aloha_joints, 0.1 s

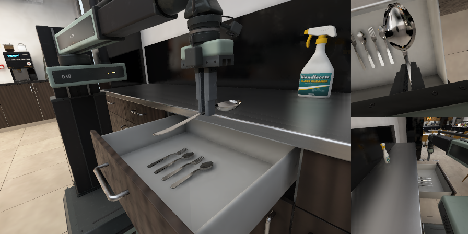R joints -11 243 0 -90 -79, 801 142 249, 0 0 -100, 100 0 0, 9. Torso joints 691. Camera 1064 -141 350, -78 56 -28, 60 79 -8
[-0.187, 0.243, 0.000, -1.569, -1.386, 0.08, 0.691]

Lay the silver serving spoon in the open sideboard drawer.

[-0.187, 0.243, 0.000, -1.569, -1.386, 0.00, 0.684]
